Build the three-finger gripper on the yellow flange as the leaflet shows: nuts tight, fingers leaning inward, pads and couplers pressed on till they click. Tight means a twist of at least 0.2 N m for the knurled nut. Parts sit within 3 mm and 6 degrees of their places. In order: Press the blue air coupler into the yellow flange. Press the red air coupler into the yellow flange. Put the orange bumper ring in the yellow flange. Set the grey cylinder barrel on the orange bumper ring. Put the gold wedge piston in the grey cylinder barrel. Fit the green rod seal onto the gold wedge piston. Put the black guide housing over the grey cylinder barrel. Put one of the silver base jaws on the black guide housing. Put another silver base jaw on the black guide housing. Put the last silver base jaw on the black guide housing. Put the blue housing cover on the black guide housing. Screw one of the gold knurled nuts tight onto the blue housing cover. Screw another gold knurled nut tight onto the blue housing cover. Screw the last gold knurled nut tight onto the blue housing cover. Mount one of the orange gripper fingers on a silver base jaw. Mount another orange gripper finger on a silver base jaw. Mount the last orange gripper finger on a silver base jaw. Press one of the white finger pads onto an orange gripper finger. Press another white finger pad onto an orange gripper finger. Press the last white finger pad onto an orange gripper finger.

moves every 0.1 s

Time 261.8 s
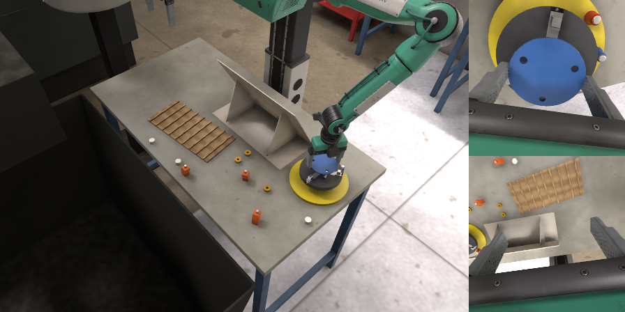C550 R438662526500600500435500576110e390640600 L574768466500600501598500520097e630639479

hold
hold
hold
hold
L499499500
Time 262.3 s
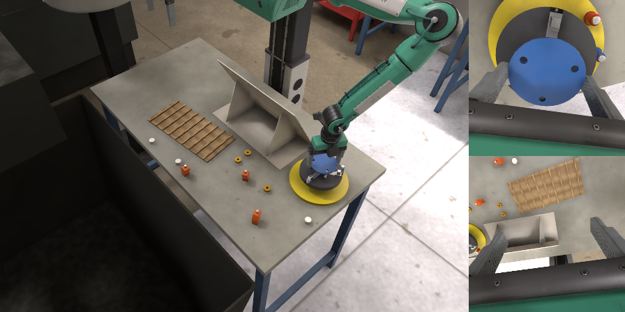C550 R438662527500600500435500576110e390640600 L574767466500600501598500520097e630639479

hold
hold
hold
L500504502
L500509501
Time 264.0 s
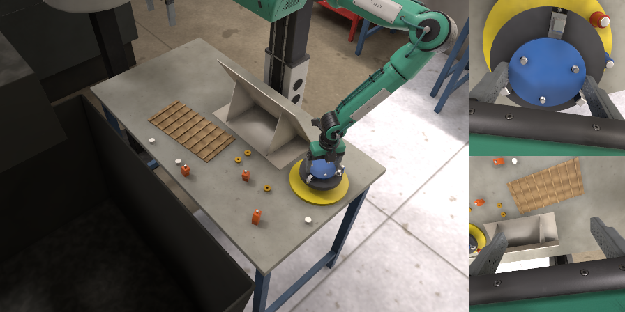C550 R438662527500600500435500576110e390640600 L574774466500600501598500520097e627643476

L501502502
L500502501
L499501501
L500500501
hold
L501500502
hold
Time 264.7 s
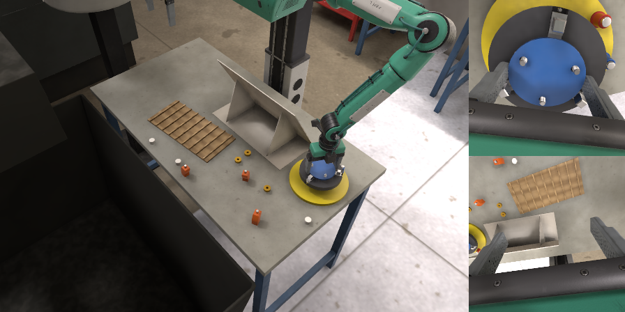C550 R438662527500600500435500576110e390640600 L574775466500600501598500520097e626643475

L501500503
L500501503
L500501502
L500500501
L500501501
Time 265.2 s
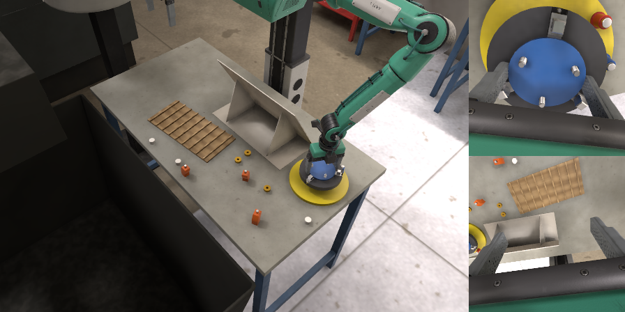C550 R438662527500600500435500576110e390640600 L574776466500600501598500520097e626644475

L500501501
L500500501
hold
hold
L500499502500500500514
L500499502500500500509
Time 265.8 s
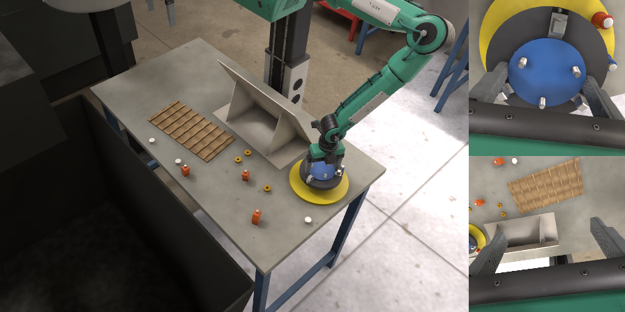C550 R438662527500600500435500576110e390640600 L574777466500600501598500520108e625644474

hold
hold
L500497501
L500486501
L499473501499500500460
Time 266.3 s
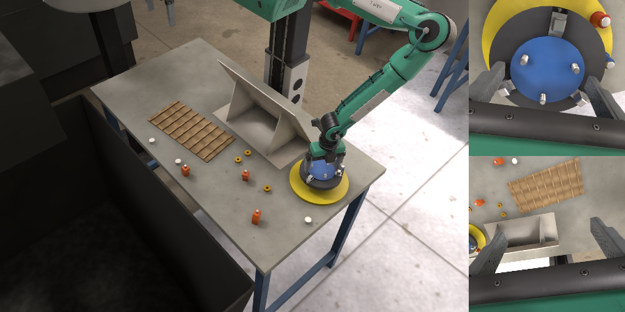C550 R438662527500600500435500576110e390640600 L574773465500600501598500520095e626643475

L494463499499500500460
L487460494500501500460
L475465486501503500477
L464473481500504500500
L454484486500504500500
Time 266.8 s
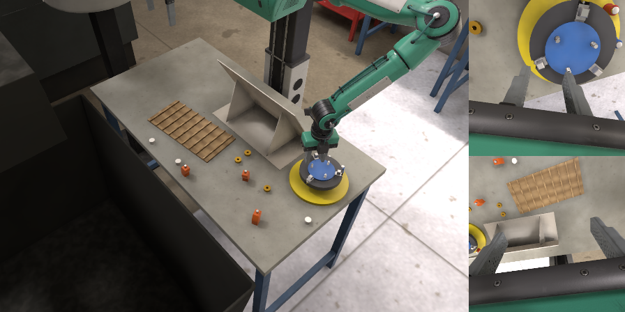C550 R438662527500600500435500576110e390640600 L561756459500600500599500516043e630639479

L450494495500504500500
L449502507500505500500
L451506517500505500500
L453510524500505500500e465523477
L455512527499505500500e461523478
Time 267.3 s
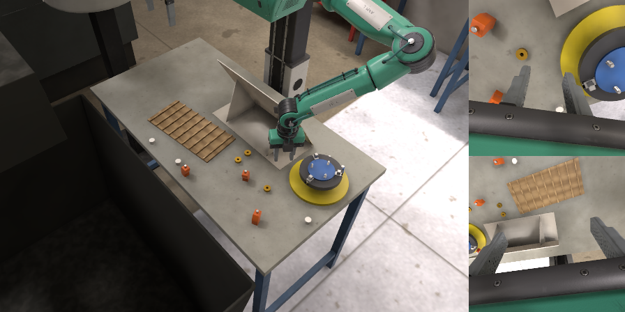C550 R438662527500600500435500576110e390639600 L535759465500600501600500507043e615651467

L456513529499505500500e459524480
L457515531500504500500e458526483
L458515531500504501500e456526486
L458516531500505501500
L459518530500505500500
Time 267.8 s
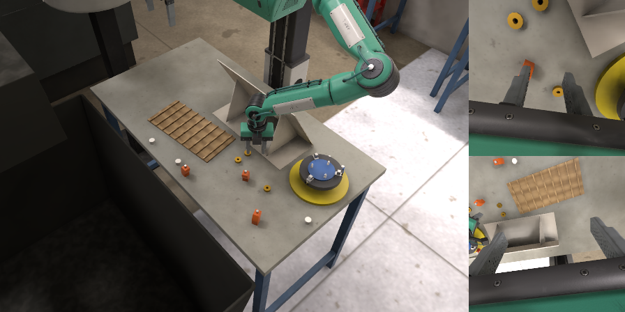C550 R438662527500600500435500576110e390639600 L513768481500600501600500498043e592664459

L461521529500504500500
L466525525499503500500
L475527520499503500500
L486524512
L495519505e486510502
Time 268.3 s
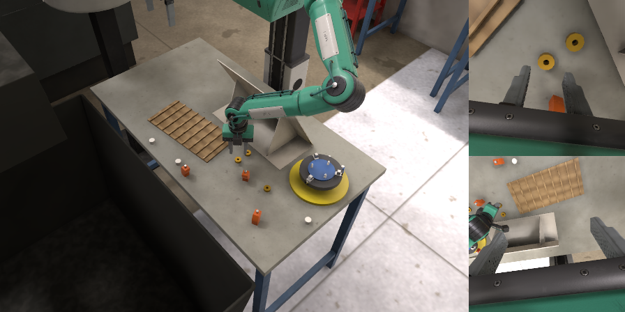C550 R438662527500600500435500576110e390639600 L499781490501600500600499494043e573678459

L499511502
hold
hold
hold
L500504501500495500500
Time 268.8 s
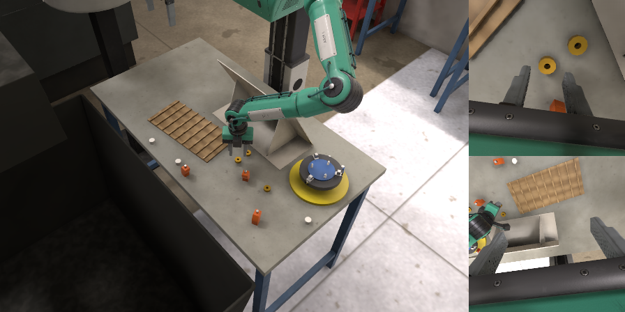C550 R438662527500600500435500576110e390639600 L499783490500600500600500494043e571679459

L501511501500491501500
L501515501500489501500
L500514501500489501500
L500513501500492500500
L500511502
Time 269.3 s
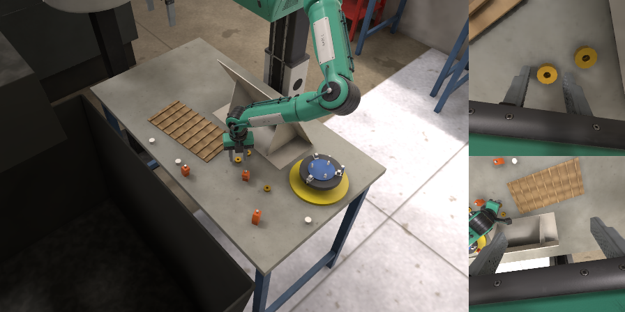C550 R438662527500600500435500576110e390639600 L499791490500600501599500512043e571684461

L500507502
hold
hold
L501498501500500500460
L501498501500500500460
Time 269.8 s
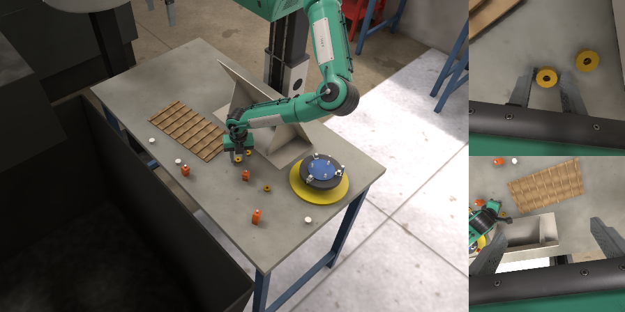C550 R438662527500600500435500576110e390639600 L499792490500600501599500512026e571685461

L500499501500500500466
hold
hold
hold
L501486500
L504473498
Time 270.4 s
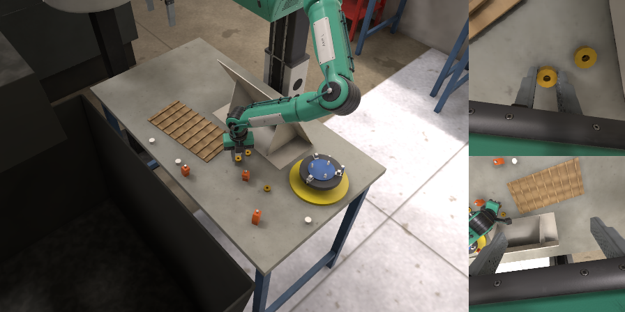C550 R438662527500600500435500576110e390639600 L499789490499600501599501511025e571684461

L515465490500499500500e520475492
L526465482500498500500e531469493
L534468475500497500500e539468497
L538473472500496500500e541470501
L540476470500495500500e541470504
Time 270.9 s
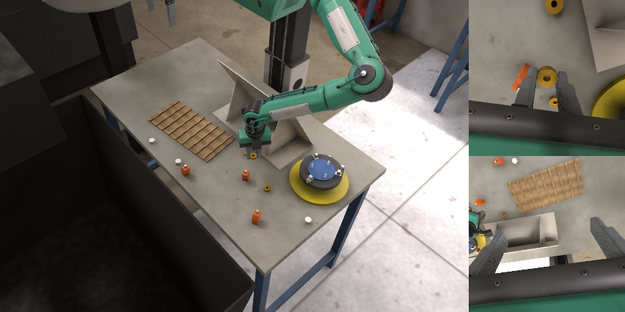C550 R438662527500600500435500576110e390639600 L515773478499600501599501517025e589669459

L540478469500495499500
L541479469500496499500
L542480471500496500500
L544480473499495500500
L546480477499495500500
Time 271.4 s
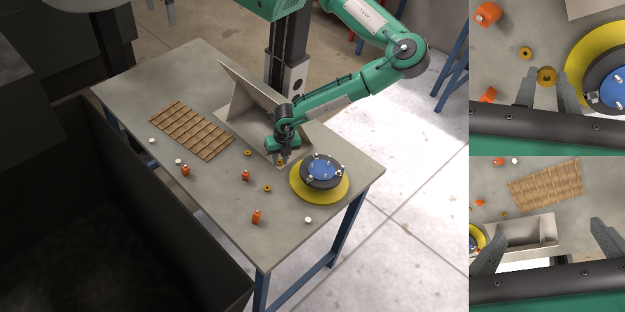C550 R438662527500600500435500576110e390639600 L537762461499600500597501525025e611653465

L549482483500496500500
L551484491500496500500
L552487502500496499500
L551490513500495499500
L549496523500495500500
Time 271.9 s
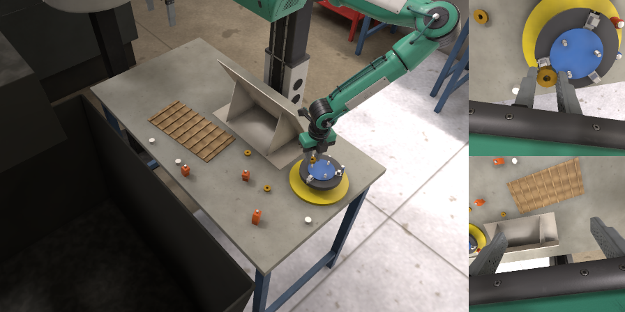C550 R438662527500600500435500576110e390640600 L564756461500600500594500533025e629639478

L547502529500496500500e521481523
L540511528500497500500
L531518523
L519521514500499499500
L507519506
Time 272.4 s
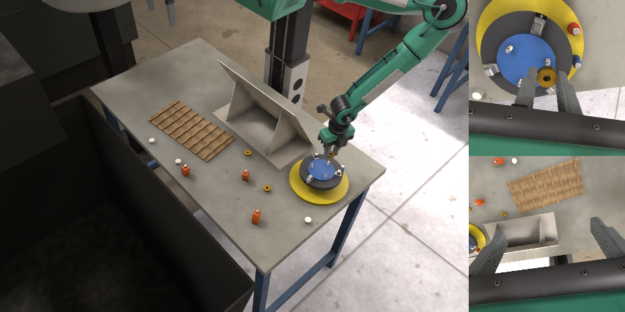C550 R438662527500600500435500576110e390639600 L581764472500600500593500537025e635633484

L501512502
hold
hold
hold
hold
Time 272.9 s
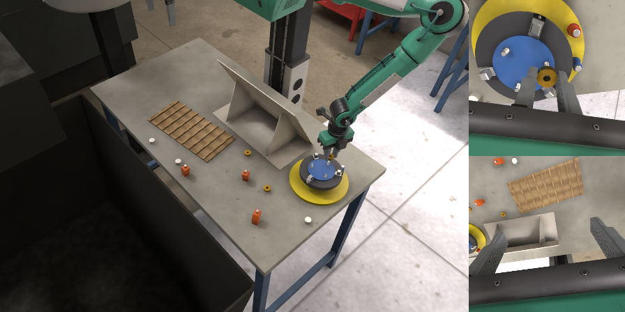C550 R438662527500600499435500576110e390639600 L581766472500600500593500537025e633635482

L500504501
L500509501500500501500
L500509501
L500506501
L500504502
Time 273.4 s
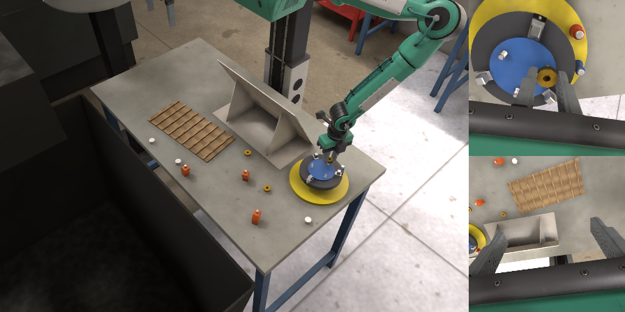C550 R438662527500600500435500576110e390639600 L581770471499600501593501537025e632637481

L500504502
L500506502
L500507501
L500504501
hold
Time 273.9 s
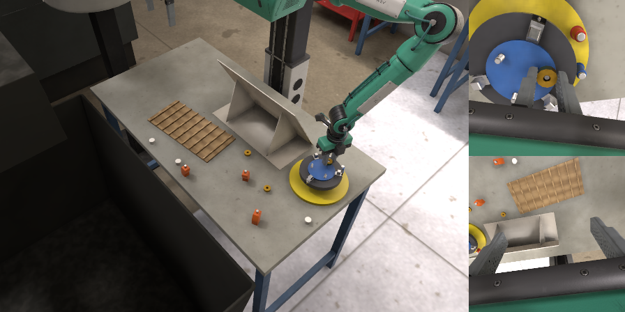C550 R438662527500600500435500576110e390639600 L581773472499600501593501537025e630639479

hold
L500500501500522500500
L500500502500545500500
L500500502499554500500
L500500502499555500500
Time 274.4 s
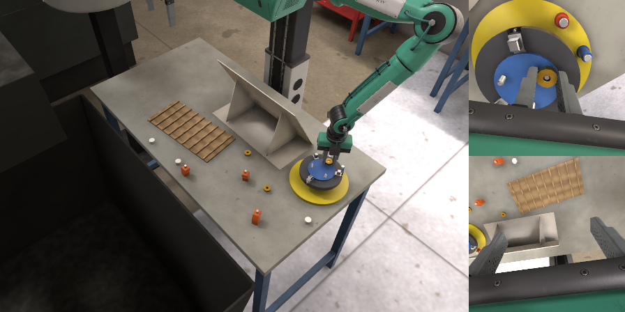C550 R438662527500600500435500576110e390639600 L581773472499600501597501477025e630638478

L500500502500555500500
L500500502500555500500
L500500502499555500500
L500500502499555500500
L500500502500554500500
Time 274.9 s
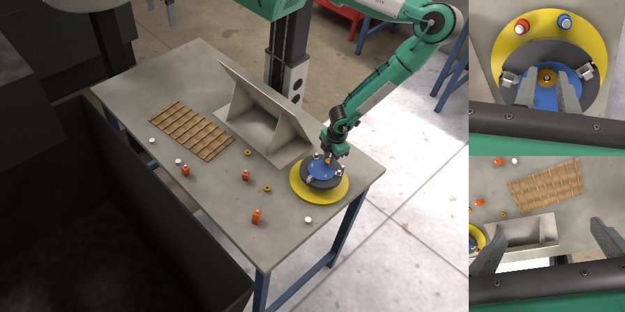C550 R438662527500600500435500576110e390639600 L581773472499600501533501406025e629638478

L500500502500554500500e500503499
L500500502499555500500
L500500502499555500500
L500500502499555500500
L500500502499555500500
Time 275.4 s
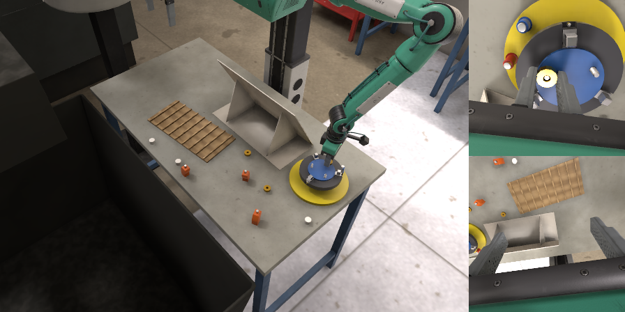C550 R438662527500600500435500576110e390639600 L581773472500600501438500421025e629638477

L500500502499555500500
L500500502499555501500
L500500502500554501500
L500500502500554500500
L500500502499555500500
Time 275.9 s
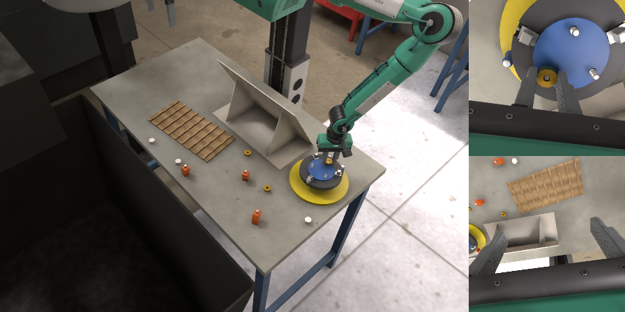C550 R438662527500600500435500576110e390640600 L581773472500600501400500509025e628638477

L500500502500555501500e501503500
L500500502500554500500
L500499502500554500500
L500499502500554501500
L500499502499551500500
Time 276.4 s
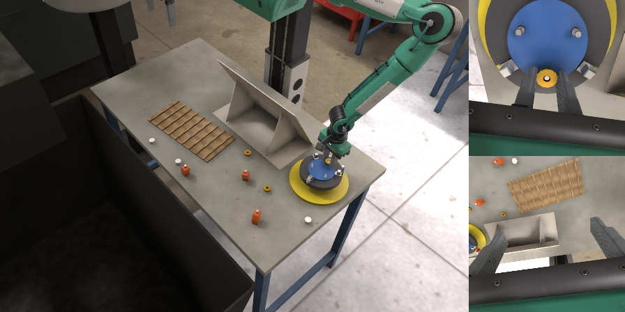C550 R438662527500600500435500576110e390640600 L581773472499600501454499589025e628637477

L500499502500532500500
L500499502500512500500
hold
hold
L500500502500500500515
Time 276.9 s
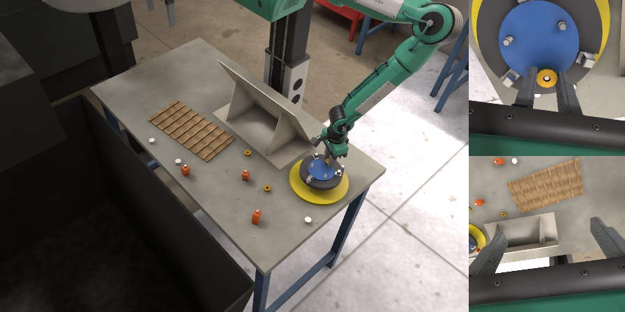C550 R438662527500600500435500576110e390639600 L581773472500600501472499596025e628637477

L500500502500500500509
hold
hold
L500499501500496500500
L500498501500477500500
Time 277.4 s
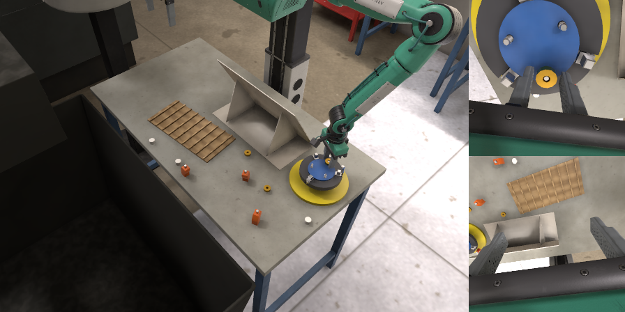C550 R438662527500600500435500576110e390640600 L581773472499600501466499594034e628638477

L500498501500456500500
L501499501500446500500
L500499501500445500500
L500499501500445500500
L500499501500444500500
